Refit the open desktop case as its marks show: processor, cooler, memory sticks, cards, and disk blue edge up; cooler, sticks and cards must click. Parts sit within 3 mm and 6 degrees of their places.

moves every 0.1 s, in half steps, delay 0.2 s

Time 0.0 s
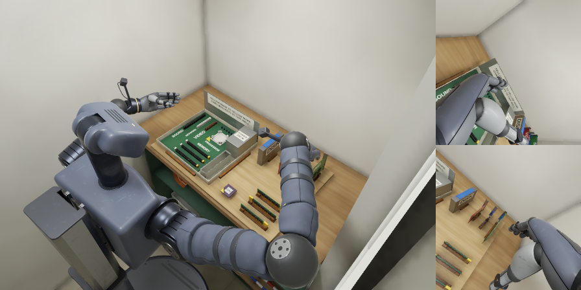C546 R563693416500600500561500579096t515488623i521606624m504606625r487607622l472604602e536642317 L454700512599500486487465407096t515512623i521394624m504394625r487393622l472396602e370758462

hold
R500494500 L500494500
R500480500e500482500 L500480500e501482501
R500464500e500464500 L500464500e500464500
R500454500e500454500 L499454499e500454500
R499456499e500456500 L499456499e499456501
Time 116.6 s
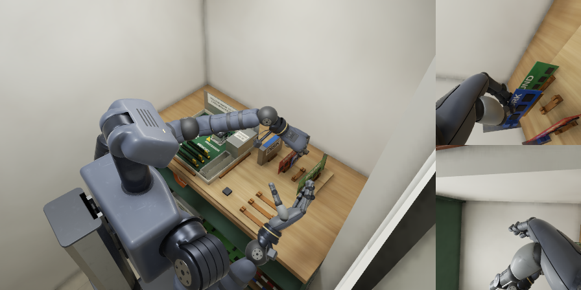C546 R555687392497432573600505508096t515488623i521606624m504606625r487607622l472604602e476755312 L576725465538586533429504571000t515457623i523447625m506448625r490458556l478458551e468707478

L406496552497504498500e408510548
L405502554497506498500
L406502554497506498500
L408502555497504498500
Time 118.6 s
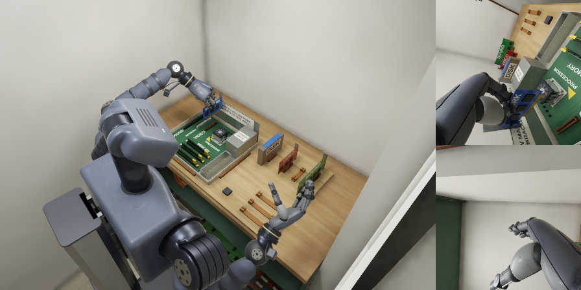C546 R555687393497432573600505508096t515488623i521606624m504606625r487607622l472604602e476755312 L487723535544586526435511575000t515457623i523447625m506448625r490458556l478458551e395700493

L469546542
L485562526
L496566514
L499562509
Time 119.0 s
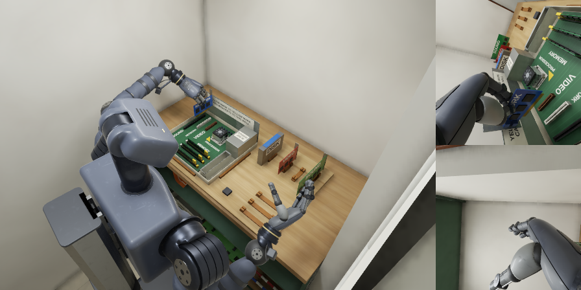C546 R555687393497432573600505508096t515488623i521606624m504606625r487607622l472604602e476755312 L479732545544586525435511576000t515457623i523447625m506448625r490458556l478458551e397702493

L500550507
L501530503
Lt509451462i493527483r499499499
hold
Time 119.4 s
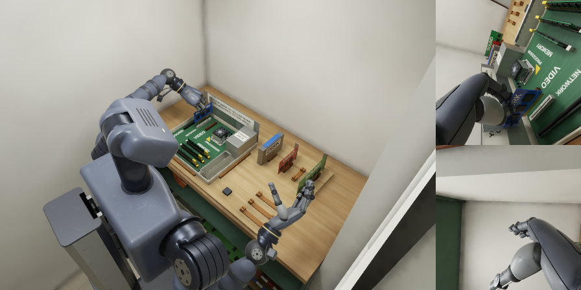C546 R555687393497432573600505508096t515488623i521606624m504606625r487607622l472604602e476755312 L479743546544586526435511576000t515457623i523447625m506448625r490458556l478458551e399706492

L500498500
hold
L504504505502500504500
L509510508506500506500
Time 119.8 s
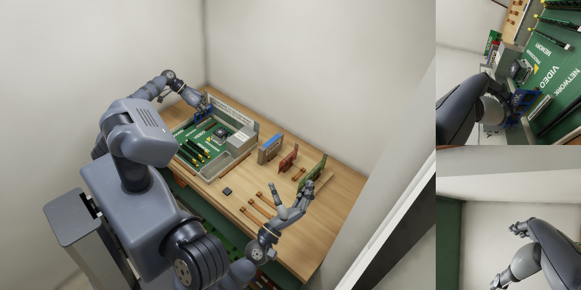C546 R555687393497432573600505508096t515488623i521606624m504606625r487607622l472604602e476755312 L479743546544586526435511575000t515458623i524448624m506448625r489457556l478458551e399706492

L509514505
L502516501e501498503
L498514499
L498512499
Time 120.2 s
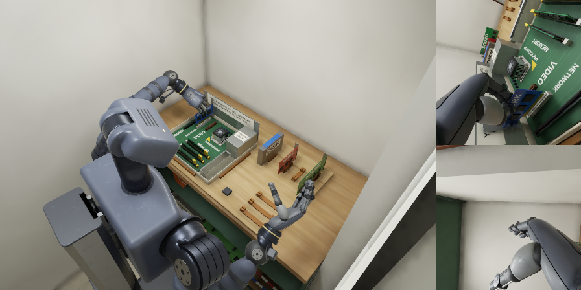C546 R555687393497432573600505508096t515488623i521606624m504606625r487607622l472604602e476755312 L481746547542586528435507576000t515458623i524448624m506448625r489457556l478458551e401706492

L500508500
hold
hold
hold
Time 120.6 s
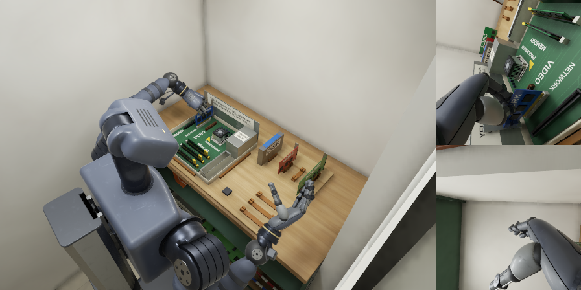C546 R555687393497432573600505508096t515488623i521606624m504606625r487607622l472604602e476755312 L481747547542586528435507576000t515458623i524448624m506448625r489457556l478458551e401706492

L498510499
L498518499
L498522499499500502500
L497520501
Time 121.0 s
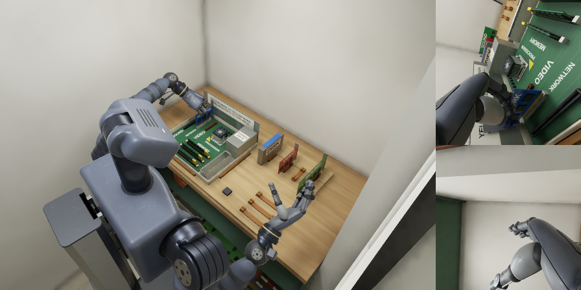C546 R555687393497432573600505508096t515488623i521606624m504606625r487607622l472604602e476755312 L481749547542586528435507576000t515458623i524448625m506448625r489457556l478458551e401707492

L497528501
L497536501
L496542500t510450460i494525484m497528480
L495548501
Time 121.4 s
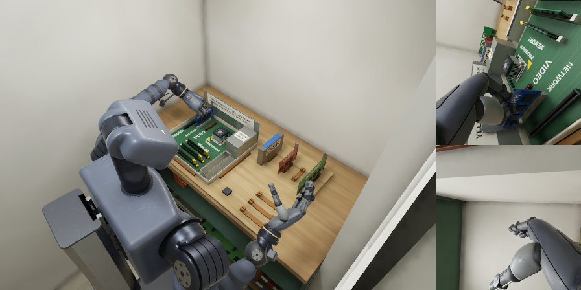C546 R554687392497431573600505508096t515488623i521606624m504606625r487607622l472604602e476755312 L480749547543586529435507576000t515458623i523448624m506448625r489457556l478458551e401707492

L496556502
L495560501
L493560500
hold
